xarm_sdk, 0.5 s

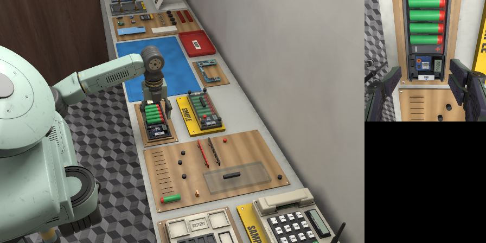R 570 363 908, 0 0 -100, 99 -13 0, 77. Base. Camera 286 -618 1783, 28 69 -67, 93 -37 0
arm.set_servo_cartesian([569.8, 363.4, 908.2, 179.8, -0.1, 82.8])
arm.set_gripper_position(542)
base.move(0.0, 0.0, 0.0)

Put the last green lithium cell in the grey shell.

arm.set_servo_cartesian([541.6, 223.8, 913.6, 180.0, 0.2, 82.7])
arm.set_gripper_position(543)
base.move(-0.1, 0.2, 0.0)
